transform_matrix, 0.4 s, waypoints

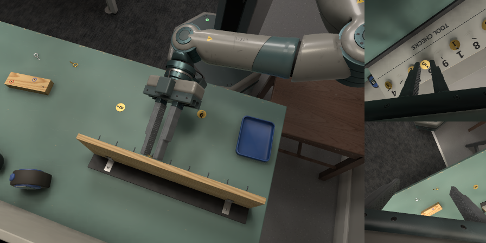R 642 49 220, 0 0 -100, 0 100 0, 128. L 687 505 89, 78 56 -27, -44 80 40, 24. Camera 724 662 620, -23 -31 -92, -82 58 1
right matrix: -1.000 0.000 0.002 0.642 0.000 1.000 -0.002 0.049 -0.002 -0.002 -1.000 0.220; gripper: 0.128
left matrix: -0.443 -0.438 0.782 0.687 0.194 0.805 0.561 0.505 -0.875 0.401 -0.271 0.089; gripper: 0.024

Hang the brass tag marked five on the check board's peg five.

right matrix: -1.000 0.000 0.001 0.641 0.000 1.000 -0.001 0.050 -0.001 -0.001 -1.000 0.220
left matrix: -0.443 -0.438 0.782 0.688 0.195 0.805 0.561 0.507 -0.875 0.401 -0.271 0.089; gripper: 0.022
